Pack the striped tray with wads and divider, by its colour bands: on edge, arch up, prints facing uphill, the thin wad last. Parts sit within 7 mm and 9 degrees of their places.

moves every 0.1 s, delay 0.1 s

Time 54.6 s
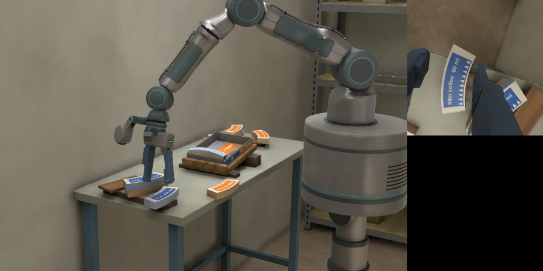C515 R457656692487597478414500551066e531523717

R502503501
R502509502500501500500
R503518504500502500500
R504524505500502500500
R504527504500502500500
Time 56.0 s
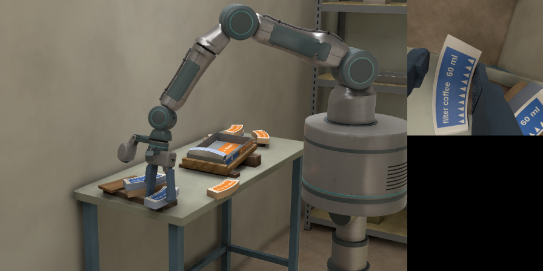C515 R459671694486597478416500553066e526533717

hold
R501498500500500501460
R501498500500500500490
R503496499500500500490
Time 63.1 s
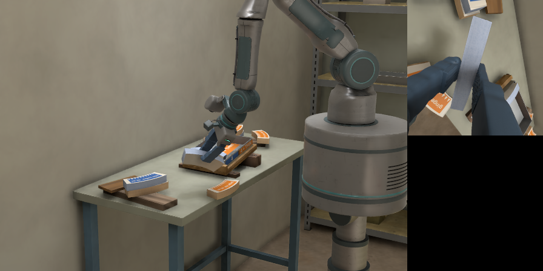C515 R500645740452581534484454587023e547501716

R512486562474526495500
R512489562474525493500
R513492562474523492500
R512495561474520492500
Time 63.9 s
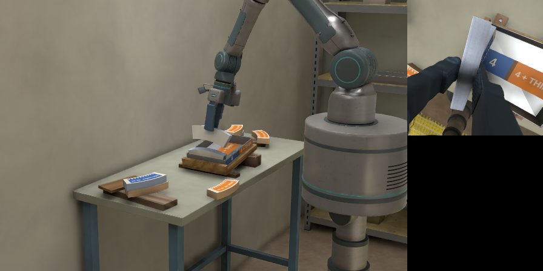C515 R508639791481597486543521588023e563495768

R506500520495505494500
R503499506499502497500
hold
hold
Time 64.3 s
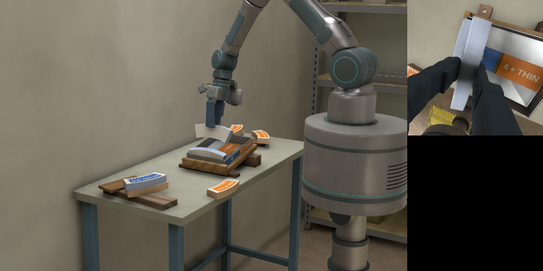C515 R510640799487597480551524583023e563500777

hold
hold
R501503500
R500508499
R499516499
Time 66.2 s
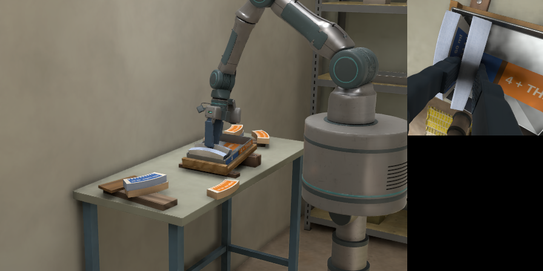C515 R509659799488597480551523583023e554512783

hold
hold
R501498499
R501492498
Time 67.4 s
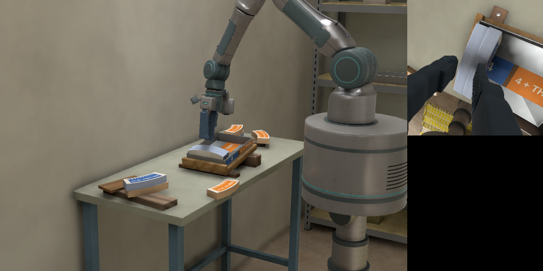C515 R503648791489597480543522587028e555506775

R462496453503479503500
R458500450503478504500
R457501450504478504500
R458502449504479505500
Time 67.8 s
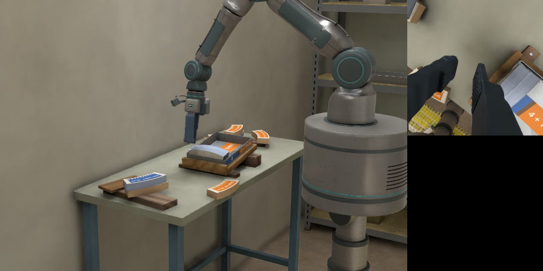C515 R486647771491598483514518597028e547507763

R458502449503479506500
R457501449503480507500
R457501450503480507500
R457501449503481508500
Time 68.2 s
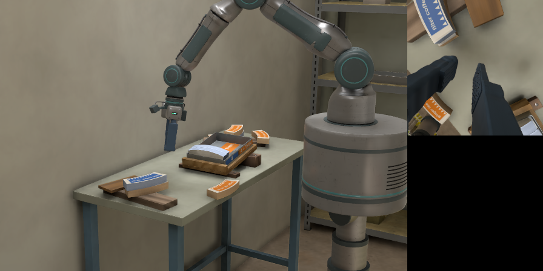C515 R467648750489598485483513598028e539512749

R457501450503482508500
R457501451504483509500
R459501453503484509500
R469500463502488507500
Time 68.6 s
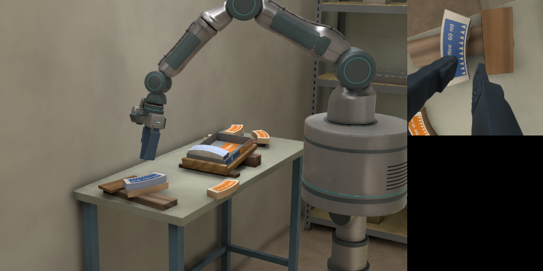C515 R449650729482598487457504590028e532520736

R480499476501492505500
R491498489
hold
hold
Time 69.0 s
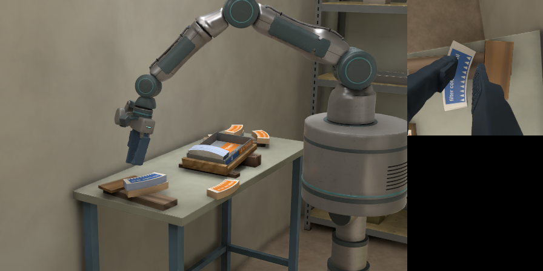C515 R441650720478597487448500585028e529525730

R501499501500500501500
hold
hold
R502500500500500500538
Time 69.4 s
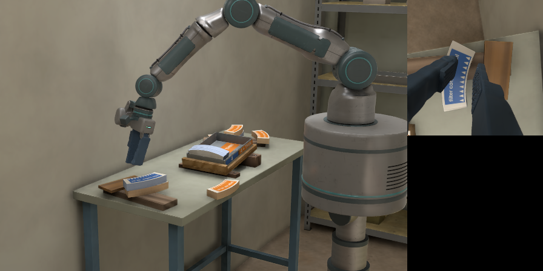C515 R441650720478597486448500585028e529525730

R502502500
R501506500
R501509500
R501511500
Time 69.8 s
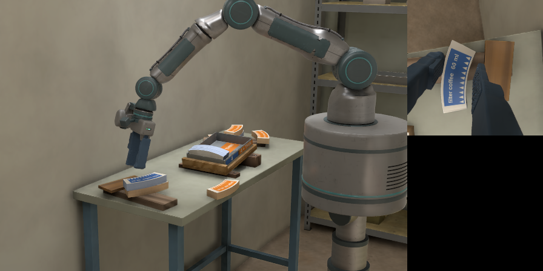C515 R441652720478597486448500585060e528526730

R501511500
R501513500
R501515500500499500500
R501517499
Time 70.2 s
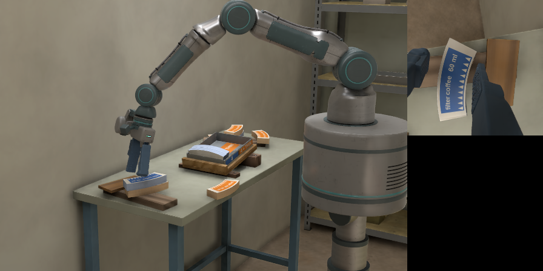C515 R441658720478597486447500585066e527530730

R502518499
R502513498
R503506498
R502501499
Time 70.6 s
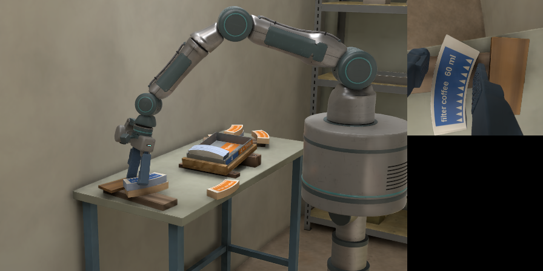C515 R441665719478597486447500585066e524535730

hold
R501498500
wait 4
R502497499
hold
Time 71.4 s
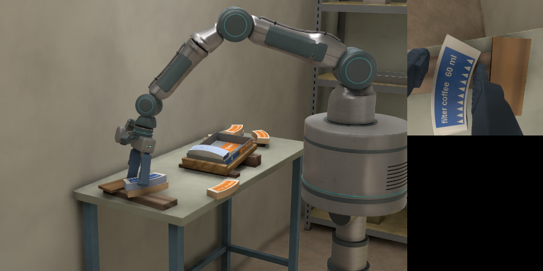C515 R441665719478597486447500585066e524536730

hold
hold
R501499500500500500460
R501499500500500500460
R502498500500500500460
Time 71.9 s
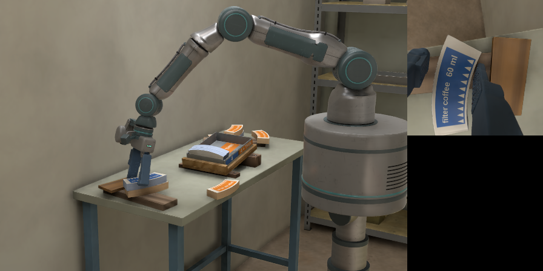C515 R441665719478597486447500585066e524535729

R502498500
hold
hold
R501498500500500501460
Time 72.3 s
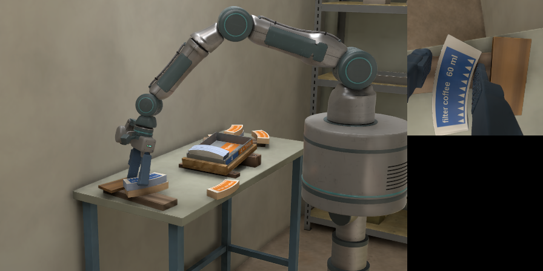C515 R442665719478597486447500585055e524535729

R501498500500500501490
R502498500500500500490
R504494499500500500490
R508488496499499500500
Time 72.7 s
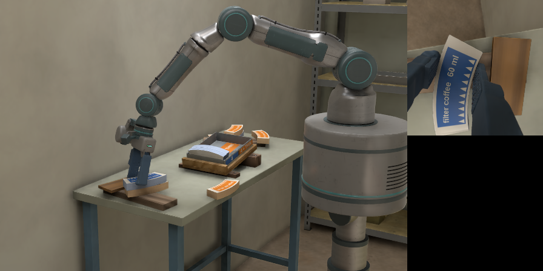C515 R442665719478597486447500585053e525535729

R517482489498497500500
R528481483496494499500
R540488475495492499500
R549498469495490499500
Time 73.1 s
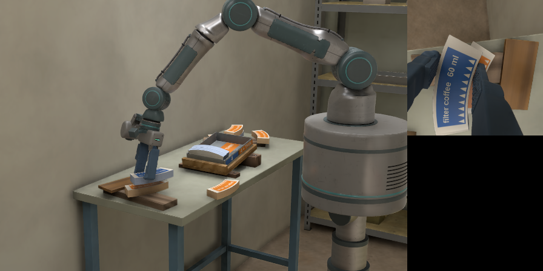C515 R450659714479596481442503581053e528527728

R555508465497489499500
R556515465498488500500
R552524469500489500500
R545529474503490500500
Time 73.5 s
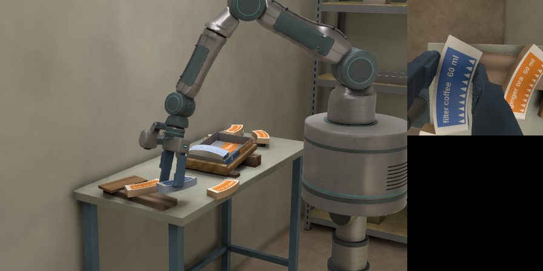C515 R472663700483595475430506571053e532519723

R533529481505491501500
R522526488505493502500
R511517495503496501500
R505509499
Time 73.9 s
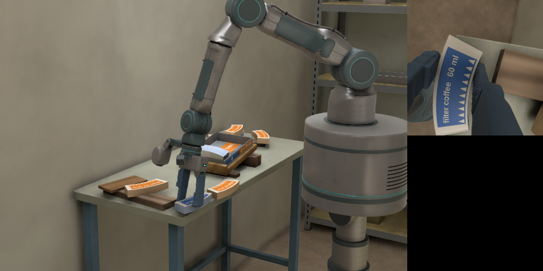C515 R484675693484596479422500563053e531524714

R502502500
hold
hold
R502501500500500500510
R502501500500500500506
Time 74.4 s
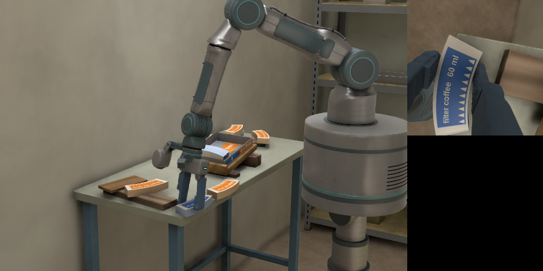C515 R484676693484597479422500562053e530525713

hold
hold
R503497501502501501500
R505492504506501502500
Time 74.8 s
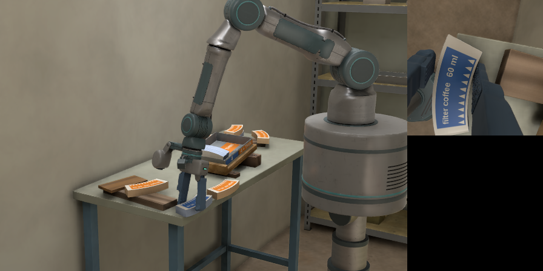C515 R484677693484597480422500563059e530526713

R506487506511500506500
R507482505517499512500
R512484505522499517500
R518490505524497520500
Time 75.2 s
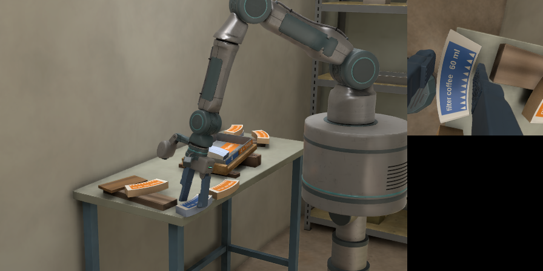C515 R486671695472596498423479561059e535520708

R519495504525497522500
R515496502526498524500
R511497501526500527500
R506497500526503530500
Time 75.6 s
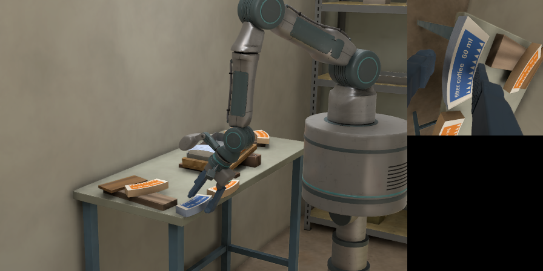C515 R492669696443577528435437543059e541523688

R504497499523504529500
R503498499517503523500
R503498500511502514500
R502498501505501506500
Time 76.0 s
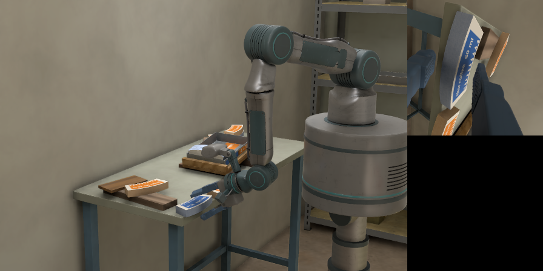C515 R493669696422541548465409522059e545545667

hold
hold
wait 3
R500500501
hold
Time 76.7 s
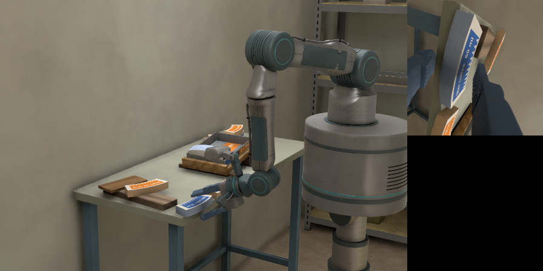C515 R493668696422538549468407520059e545549665

hold
hold
R501499500500500501460
R501499500500500501460
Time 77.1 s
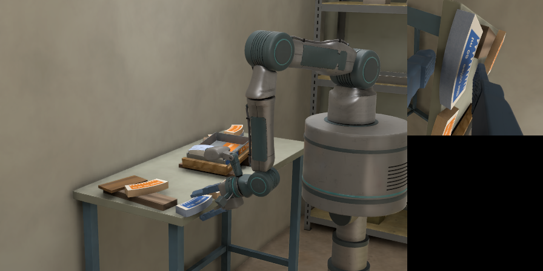C515 R493669696421538549468407520059e545549665

R501499500500500500460
R501498500500500500460
R501498500500500500467
hold
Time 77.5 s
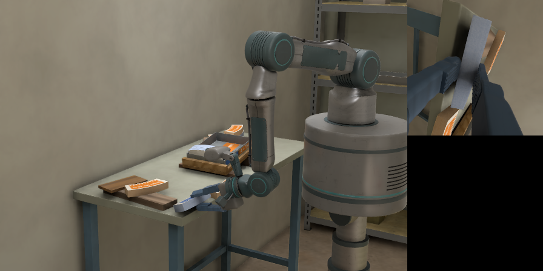C515 R493669696421537549469407520023e545549665

R501498501
R502493504499501499500
R503486508496502498500
R504475518490504496500
R506468531484507493500
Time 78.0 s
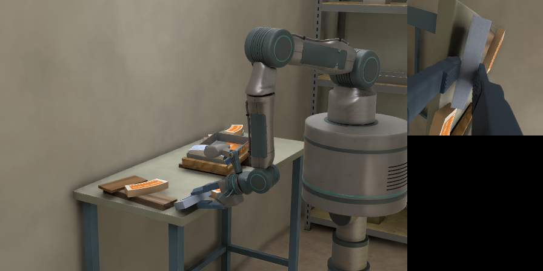C515 R493666697422540549467408523023e545545667

R509467546476512491500
R512470556470517490500
R513473563467521491500
R514475565466524493500
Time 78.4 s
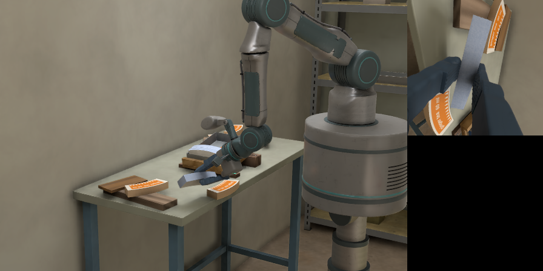C515 R496654714436564543464426556023e544517690

R514478565468526494500
R514480565471527495500
R514482565475526495500
R514484565478525494500
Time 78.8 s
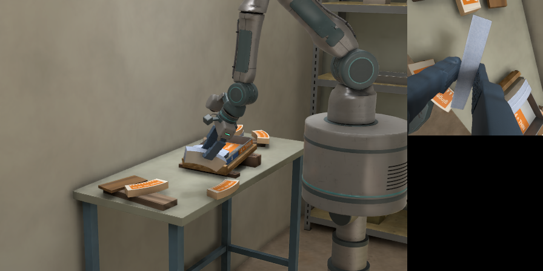C515 R501645742457586526487465593023e551496726

R514487564480523493500
R514490564480522493500
R514494564479520493500
R514497563478519494500
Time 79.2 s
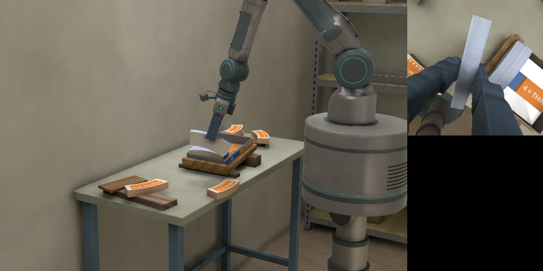C515 R506639769472596509519496598023e561489751

R515499562479517492500
R514499559482515491500
R511500546488511491500
R508500530493507493500
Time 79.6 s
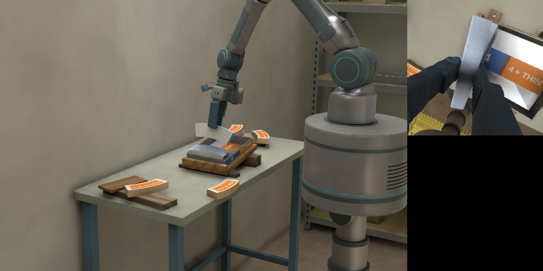C515 R511638795482597485544522587023e565495773

R504500513497503496500
R502499503
hold
hold
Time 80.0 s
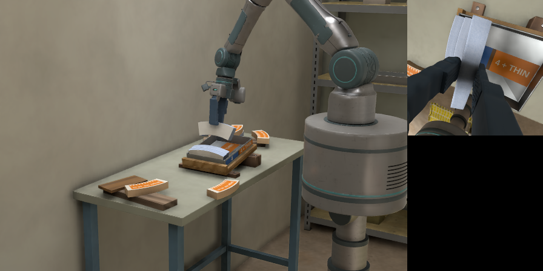C515 R513639803487597479551525582023e565499779

hold
hold
R501499499
R501499498
hold
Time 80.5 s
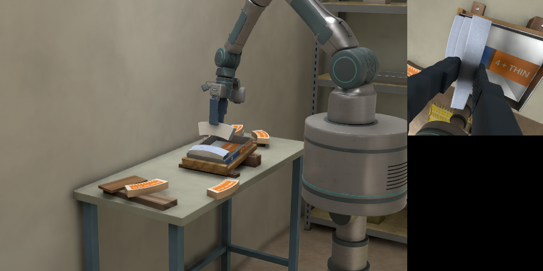C515 R513639803487597479551524583023e565499779

hold
hold
R501502500
R500507500501500499500
R500516500502500498500
